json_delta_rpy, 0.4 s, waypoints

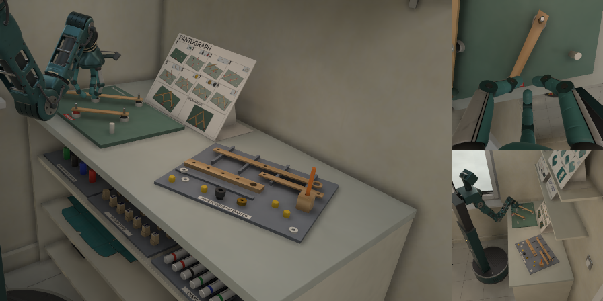R 506 -22 890, 1 -1 -100, -98 -21 -1, 20, tips 0 -19 153, 16 9 152, -16 9 153. Base. Camera -748 -718 1393, 89 16 -43, 23 -97 12

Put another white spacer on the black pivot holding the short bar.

{"arm": {"position": {"x": -75.6, "y": -130.5, "z": 0.4}, "rotation": {"roll": -0.1, "pitch": 0.1, "yaw": -19.1}, "thumb": {"thumb_x": 0.0, "thumb_y": -0.2, "thumb_z": 0.3}, "index": {"index_x": 0.4, "index_y": 0.3, "index_z": 0.4}, "middle": {"middle_x": -0.4, "middle_y": 0.5, "middle_z": 0.2}}, "base": {"forward": -0.3, "left": 0.0, "turn_left": 0.0}}
